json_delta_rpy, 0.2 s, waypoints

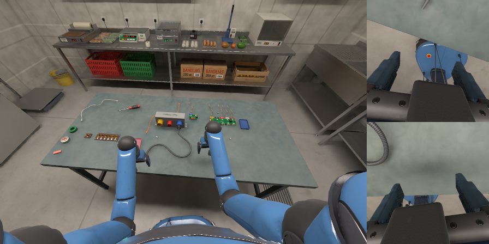R 496 -183 132, 0 0 -100, 0 -100 0, 94. L 439 217 132, 0 0 -100, 0 -100 0, 94. Base. Camera 107 -6 874, 65 -5 -76, -8 -100 0

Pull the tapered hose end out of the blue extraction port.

{"right": {"position": {"x": 0.2, "y": -0.2, "z": -0.1}}, "left": {"position": {"x": 0.2, "y": -0.2, "z": 0.0}}, "base": {"forward": 52.3, "left": -20.1, "turn_left": 0.1}}
